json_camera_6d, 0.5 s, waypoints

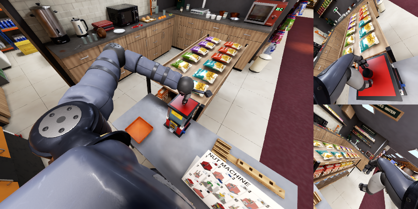R 547 162 207, 15 8 99, 22 -97 4, 37, tips 15 20 124, 23 73 125, 6 73 126, -10 40 66, -21 39 60. L 177 -29 645, 1 62 78, -41 71 -57, 42, tips 15 -18 124, 24 -75 125, 6 -75 125, -10 -40 66, -22 -39 59. Base. Head 40 52. Camera 823, 0 -61 -79
{"right": {"position": [0.547, 0.162, 0.207], "rotation": [-0.964, -0.214, 0.160, 0.223, -0.974, 0.041], "gripper": 0.037, "thumb": [0.015, 0.020, 0.124], "index": [0.023, 0.073, 0.125], "middle": [0.006, 0.073, 0.126], "ring": [-0.010, 0.040, 0.066], "little": [-0.021, 0.039, 0.060]}, "left": {"position": [0.177, -0.029, 0.645], "rotation": [0.911, 0.321, -0.261, -0.413, 0.714, -0.565], "gripper": 0.042, "thumb": [0.015, -0.018, 0.124], "index": [0.024, -0.075, 0.125], "middle": [0.006, -0.075, 0.125], "ring": [-0.010, -0.040, 0.066], "little": [-0.022, -0.039, 0.059]}, "base": [0.000, 0.000, 0.000], "head": [0.702, 0.909]}

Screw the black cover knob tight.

{"right": {"position": [0.547, 0.163, 0.207], "rotation": [-0.964, -0.214, 0.160, 0.223, -0.974, 0.041], "gripper": 0.037, "thumb": [0.014, 0.020, 0.124], "index": [0.024, 0.072, 0.125], "middle": [0.006, 0.072, 0.126], "ring": [-0.010, 0.040, 0.065], "little": [-0.021, 0.039, 0.059]}, "left": {"position": [0.177, -0.029, 0.646], "rotation": [0.991, -0.105, 0.085, 0.136, 0.781, -0.610], "gripper": 0.042, "thumb": [0.016, -0.018, 0.124], "index": [0.024, -0.076, 0.125], "middle": [0.006, -0.075, 0.125], "ring": [-0.010, -0.040, 0.066], "little": [-0.022, -0.039, 0.059]}, "base": [0.000, 0.000, 0.000], "head": [0.695, 0.909]}
